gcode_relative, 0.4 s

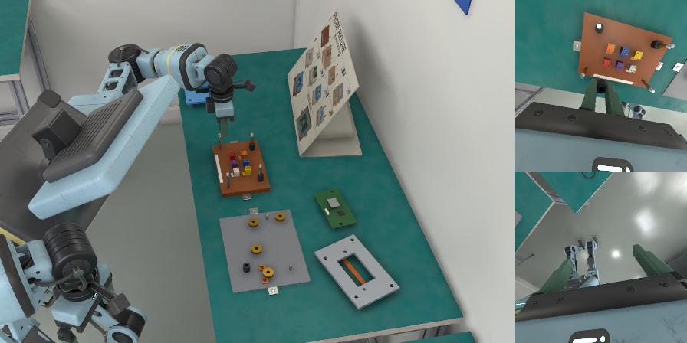R 328 -281 347, 0 0 -100, 0 -100 0, 110. L 280 533 125, 0 0 -100, 46 -89 1, 16. Base. Camera 785 -789 1337, -21 68 -70, 96 29 0

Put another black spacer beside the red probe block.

T2 G91 G1 X-22.7 Y25.7 Z-19.3 A0.0 B0.0 C0.0 S0.1
